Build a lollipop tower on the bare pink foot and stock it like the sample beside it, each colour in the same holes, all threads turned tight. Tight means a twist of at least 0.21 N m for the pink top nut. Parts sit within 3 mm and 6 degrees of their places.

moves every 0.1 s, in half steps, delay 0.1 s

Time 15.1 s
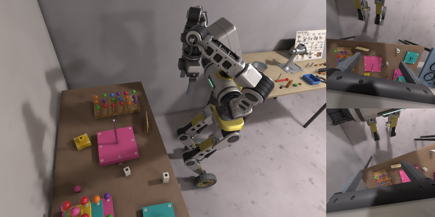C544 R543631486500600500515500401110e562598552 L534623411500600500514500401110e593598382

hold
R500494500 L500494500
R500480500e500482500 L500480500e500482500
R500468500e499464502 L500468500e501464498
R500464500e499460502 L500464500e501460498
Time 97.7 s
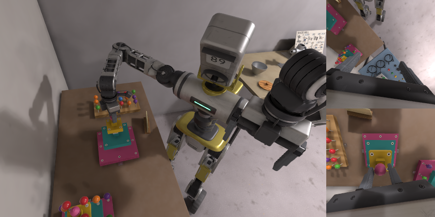C544 R453677405500600500567500426039e455627477 L558590310500600500580500440110e620566331

R500500500500396500500
R500500500500396500500
R500500500500396500500
R499500502500396500500
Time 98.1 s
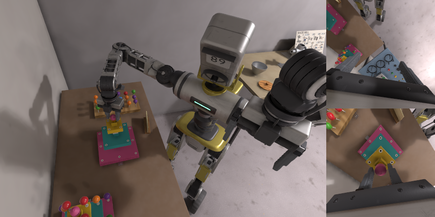C544 R453677405500600500600500504039e455627477 L558590310500600500580500440110e620566331

R500500500500396500500
R500500500500396500500
R500500500500394500500
R500500500500394500500
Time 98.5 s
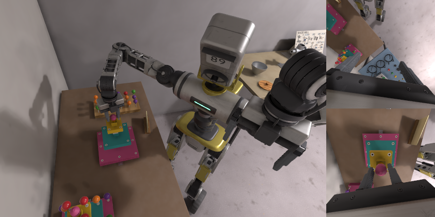C544 R453677405500600500568500574039e455627477 L558590310500600500580500440110e620566331

R500500500500396500500
R500502500500396500500
R500500500500396500500
R500500500500396500500
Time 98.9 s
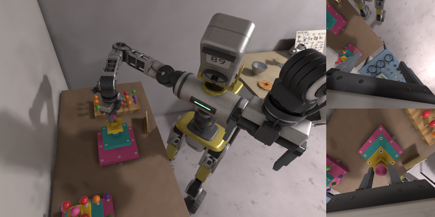C544 R453677405500600500496500600039e455627477 L558590310500600500580500440110e620566331

R500500500498396499500
R500500500498402499500
R500500500500438500500
hold
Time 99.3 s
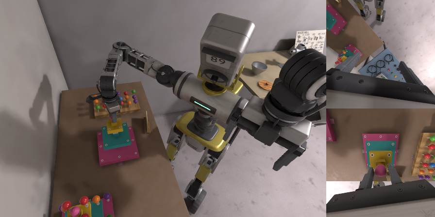C544 R453677405500600500436500577039e455626477 L558590310500600500580500440110e620566331

hold
hold
R500500500500500500461
hold
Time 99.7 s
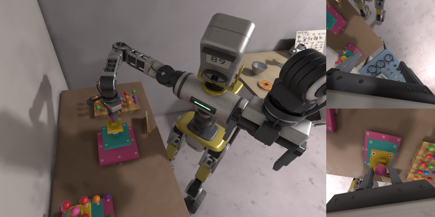C544 R453677405500600500435500576029e455626477 L558590310500600500580500440110e620566331

hold
hold
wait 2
R500500500500544500500
R500500500500588500500
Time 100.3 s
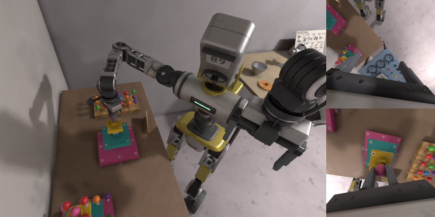C544 R453677405500600500445500584028e455626477 L558590310500600500580500440110e620566331

R500500500500604500500
R500500500500604500500
R501500498500604500500
R501498498500604500500
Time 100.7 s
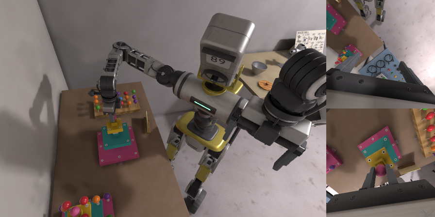C544 R453677405500600500520500598028e455626477 L558590310500600500580500440110e620566331

R501498498500604500500
R499498497500606500500
R499498497500606500500
R499498497500604500500
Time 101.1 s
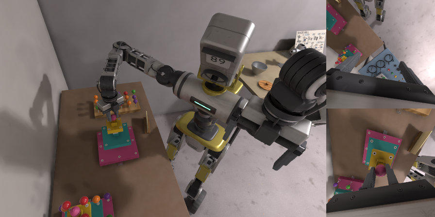C544 R453677405500600500584500555028e456626477 L558590310500600500580500440110e620566331

R499498497500604500500
R499498497500604500500
R498498496500604500500
R498498496500606500500
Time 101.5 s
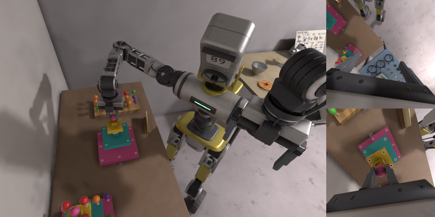C544 R453677405500600500596500471028e456625477 L558590310500600500580500440110e620566331

R498498496500606500500
R498498496500604500500
R498498496500604500500
R498498496500606500500
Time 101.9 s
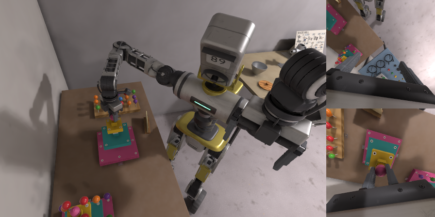C544 R453678405500600500555500417028e456625477 L558590310500600500580500440110e620566331

R495498497500606500500
R497498498500604500500
R497498498500604500500
R497498498500606500500
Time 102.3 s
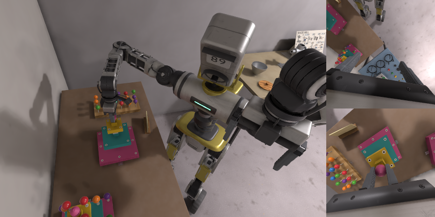C544 R453678405500600500480500402028e456625477 L558590310500600500580500440110e620566331

R496498500502606501500
R496498500502604501500
R496498500502604501500
R496498500502598501500
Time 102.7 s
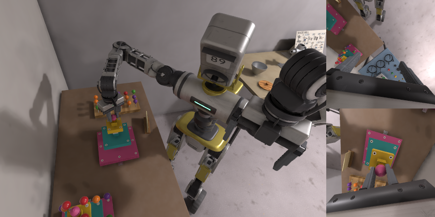C544 R453678405500600500417500445028e455625477 L558590310500600500580500440110e620566331

R497498501502562501500
hold
R497498501501504498500
hold
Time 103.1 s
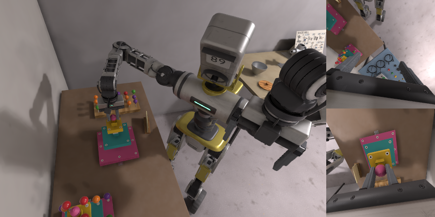C544 R453678405500600500405500470028e455625477 L558590310500600500580500440110e620566331

hold
R497498501500500500511
hold
hold
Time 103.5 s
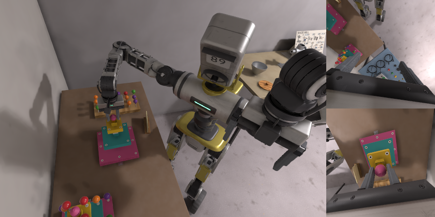C544 R453677405500600500404500470039e456625477 L558590310500600500580500440110e620566331

R500498500501498498500
hold
R500500500
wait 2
R500500500500458500500
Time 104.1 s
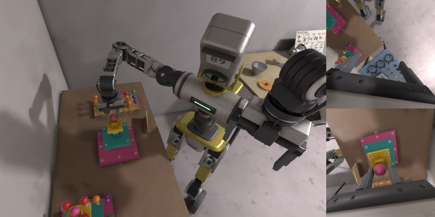C544 R453677405500600500405500470039e455626477 L558590310500600500580500440110e620566331

R500500500500414500500
R500500500500398500500
R500500500500398500500
R500500500500398500500
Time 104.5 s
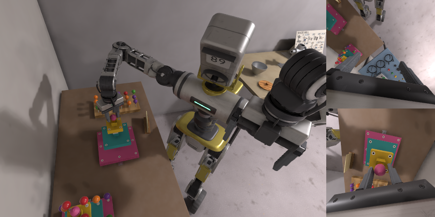C544 R453677405500600500439500421039e455626477 L558590310500600500580500440110e620566331

R500500500500398500500
R500502500500398500500
R500502500500396500500
R500500500500396500500
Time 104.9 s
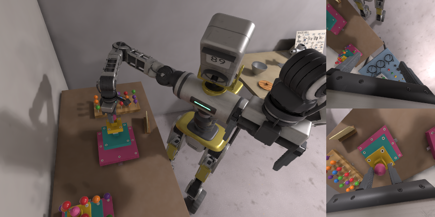C544 R453677405500600500521500402039e455626477 L558590310500600500580500440110e620566331

R500498500500398500500
R502500501500398500500
R502500501501398498500
R500500500501398498500
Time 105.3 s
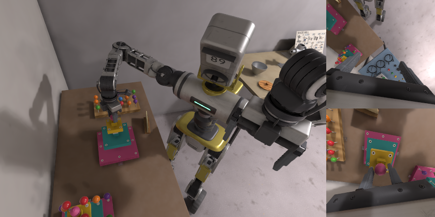C544 R453677405500600500583500444039e455626477 L558590310500600500580500440110e620566331

R498500499498398499500
R500500500498398499500
R500500500500398500500
R500500500500396500500
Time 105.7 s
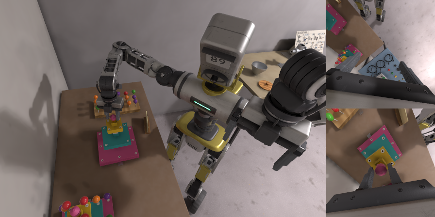C544 R453677405501600500600499508039e455626477 L558590310500600500580500440110e620566331

R500500500500396500500
R500500500500398500500
R500500500500398500500
R500500500498398499500
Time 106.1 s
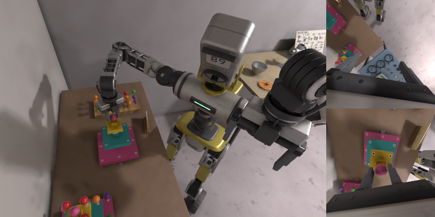C544 R453677405500600501566499575039e455626477 L558590310500600500580500440110e620566331

R500500500498398499500
R500500500500398500500
R500500500499396502500
R500500500500396500500
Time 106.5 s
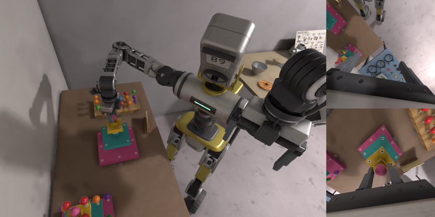C544 R453677405500600500495500600039e455626477 L558590310500600500580500440110e620566331

R500500500500398500500
R498500499498398499500
R499500502500404500500
R500500500500440500500
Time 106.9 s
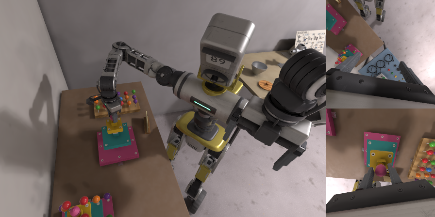C544 R453677405500600500427500568039e455625477 L558590310500600500580500440110e620566331

hold
hold
R500500500500500500500
hold
R500500500500500500461
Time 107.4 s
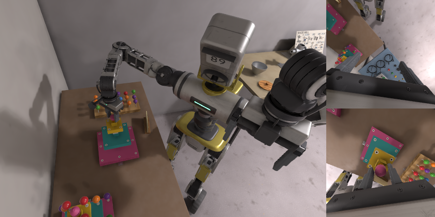C544 R453677405500600500416500554039e455626477 L558590310500600500580500440110e620566331

hold
hold
hold
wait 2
R500500500500544500500
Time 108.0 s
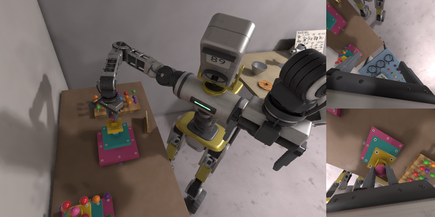C544 R453677405500600500416500554028e455626477 L558590310500600500580500440110e620566331

R500500500500588500500
R500500500500604500500
R500500500500604500500
R500500500500604500500
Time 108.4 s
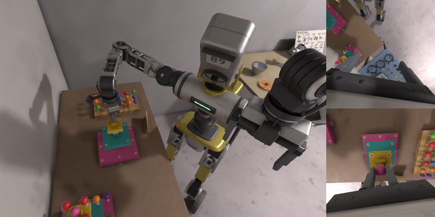C544 R453677405500600500472500596028e455625477 L558590310500600500580500440110e620566331

R501500498502604501500
R501500498502604501500
R501500498500604500500
R501500498500604500500
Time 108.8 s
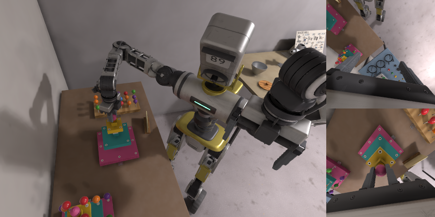C544 R453677405500600500548500588028e456625477 L558590310500600500580500440110e620566331

R501500498500604500500
R500500496500606500500
R500498496500606500500
R500498496500604500500
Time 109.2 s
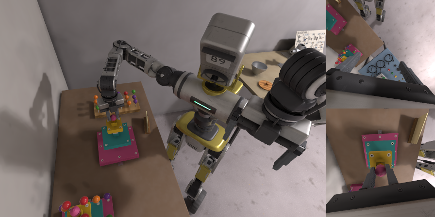C544 R453677406500600500598500519028e456624477 L558590310500600500580500440110e620566331

R499498494500604500500
R498498496500604500500
R498498496500604500500
R498498496500604500500
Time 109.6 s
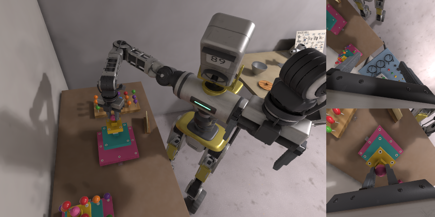C544 R453677405500600500588500453028e456624477 L558590310500600500580500440110e620566331

R496498495500606500500
R496498495500606500500
R495498497500604500500
R495498497500604500500
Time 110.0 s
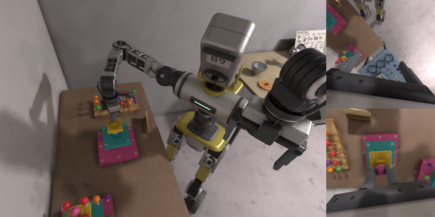C544 R454678405501600500529500404028e456624477 L558590310500600500580500440110e620566331

R495498497501606503500
R495498497501606503500
R494498499502606501500
R498498499500608500500
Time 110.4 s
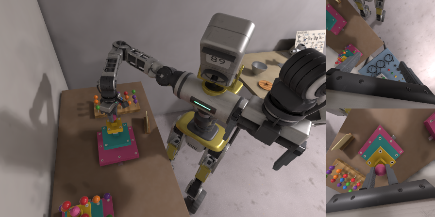C544 R453678405501600500445501416029e455625477 L558590310500600500580500440110e620566331

R499498497499602502500
R499498497500564500500
R498498499500526500500
hold
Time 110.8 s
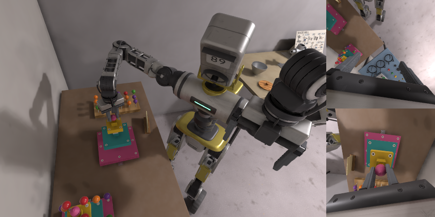C544 R453677405501600500418500442028e456624477 L558590310500600500580500440110e620566331

hold
R498498499502502501511
hold
hold
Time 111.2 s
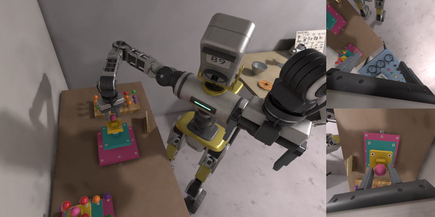C544 R453677405500600501418500443039e455625477 L558590310500600500580500440110e620566331

hold
R500500500
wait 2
R500474500
R498446503
R494434520e514470518
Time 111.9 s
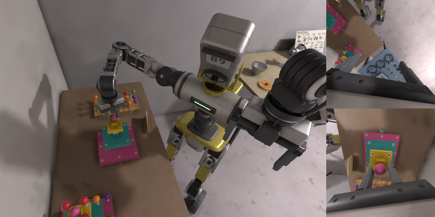C544 R453671405500600500418500443039e455626476 L558590310500600500580500440110e620566331

R488436542500500500500e538436538
R482450562e565414558
R480466565
R497482512
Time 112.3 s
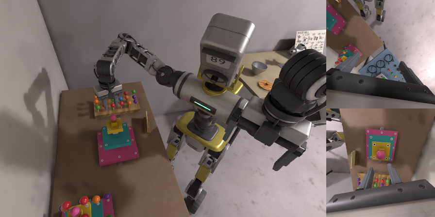C544 R450661415500600500418500443039e467610486 L558590310500600500580500440110e620566331

R515496450
R518504433
R513502449
R510500473
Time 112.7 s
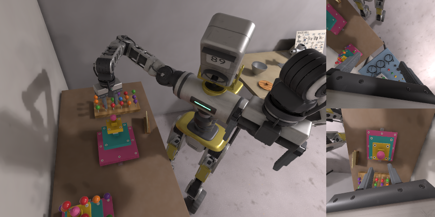C544 R452660407500600501418500443039e453630473 L558590310500600500580500440110e620566331

R504500490
hold
hold
hold
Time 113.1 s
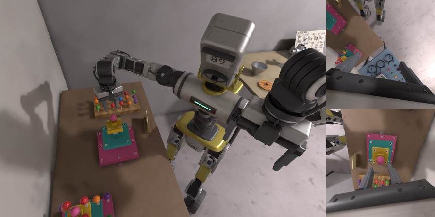C544 R453660405500600500418500443039e451635470 L558590310500600500580500440110e620566331

B500500494
B500500483
B500500469
B500500457
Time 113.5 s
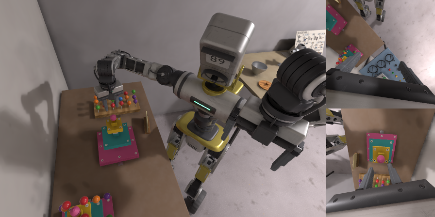C544 R453660409500600500416500446039e454635476 L555590310500600500578500437110e616566329

R499500502 L497500501 B500500447
B500500438
B500500431
B500500427
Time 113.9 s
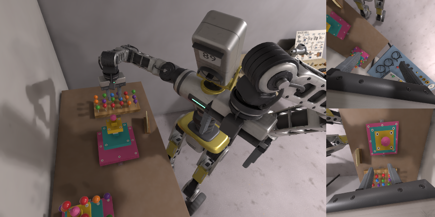C544 R454660429500600500408500461039e468635496 L537590314500600500566500425110e600566321

R501500503 B500500425
B500500426
R500500500 B500500429
B500500435
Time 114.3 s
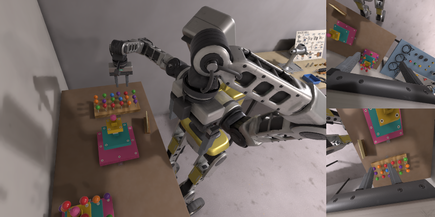C544 R461660454500600500401500483039e490634516 L517590324500600500547500412110e579566317

B500500442
B500500452
B500500463
B500500476
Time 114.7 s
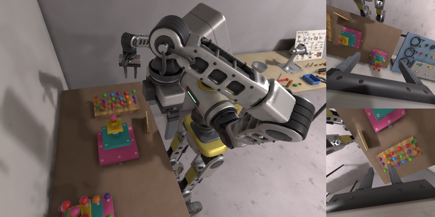C544 R470660471500600500400500499039e507634527 L503590333500600500532500405110e565566316

R499500497 L501500498 B500500489
hold
L501500498
hold
